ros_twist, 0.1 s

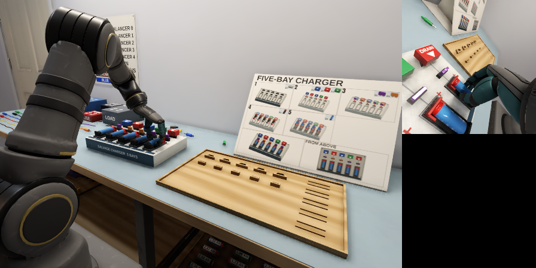R 448 116 883, 0 0 -100, 6 -100 0, 13, tips 13 26 104, 17 52 105, 4 52 105. Base. Camera -40 -338 1130, 82 48 -32, 51 -86 3

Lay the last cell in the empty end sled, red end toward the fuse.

twist: {linear: {x: 0.000, y: 0.000, z: 0.000}, angular: {x: 0.00, y: 0.00, z: 0.00}}
gripper: {position: 0.001}
thumb: {thumb_x: 0.000, thumb_y: 0.000, thumb_z: 0.000}
index: {index_x: 0.000, index_y: 0.000, index_z: 0.000}
middle: {middle_x: 0.000, middle_y: 0.000, middle_z: 0.000}
cmd_vel: {linear: {x: 0.000, y: 0.000}, angular: {z: 0.00}}
